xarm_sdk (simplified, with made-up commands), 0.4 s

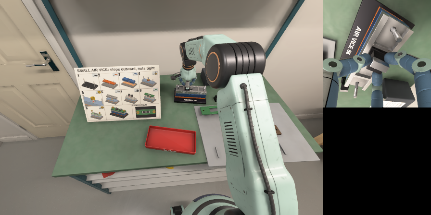R 662 -6 105, 12 -13 -98, 97 -18 14, 25, tips 0 -19 146, 19 11 146, -18 11 146. Base. Head -5 52. Camera 44 203 700, 61 -5 -79, -9 -100 0
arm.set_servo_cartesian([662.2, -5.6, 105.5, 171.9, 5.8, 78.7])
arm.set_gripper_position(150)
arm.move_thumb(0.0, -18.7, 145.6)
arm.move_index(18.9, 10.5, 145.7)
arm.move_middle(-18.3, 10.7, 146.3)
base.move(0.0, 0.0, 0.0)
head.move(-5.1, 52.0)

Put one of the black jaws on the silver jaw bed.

arm.set_servo_cartesian([664.5, -8.9, 99.4, 175.7, 1.9, 78.9])
arm.set_gripper_position(63)
arm.move_thumb(0.0, -13.1, 143.1)
arm.move_index(8.3, 5.3, 140.9)
arm.move_middle(-7.7, 6.3, 142.0)
